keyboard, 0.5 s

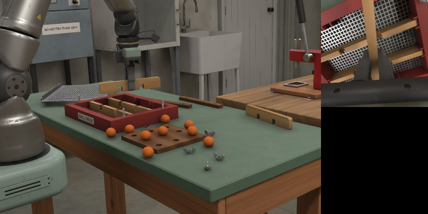R -106 266 1381, 0 100 0, 34 0 -94, 11. Base. Camera 369, -1 24 97, 100 5 0

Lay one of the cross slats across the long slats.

> a61 f37 w40 q16 x11
